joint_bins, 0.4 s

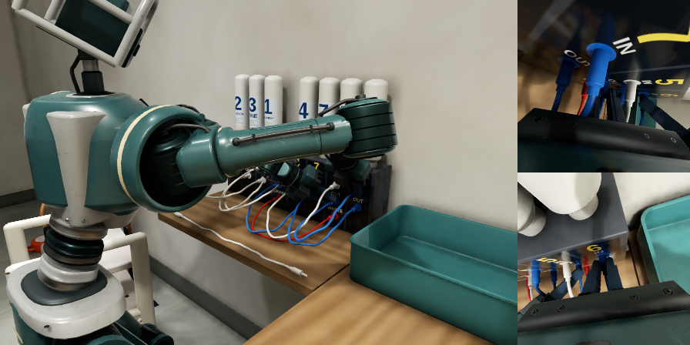R joints 109 54 -120 101 -111 47 -120, 585 -271 926, 60 7 -80, 0 -100 -9, 12. L joints 88 -4 -112 68 -140 29 -51, 586 -192 875, 61 -56 -56, 0 -70 71, 12. Torso joints 335. Base. Camera -291 -740 1273, 69 66 -29, 69 -73 -1

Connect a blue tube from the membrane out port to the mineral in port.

127 128 128 128 127 128 129 1 128 128 129 129 128 129 128 0 128 128 128 128
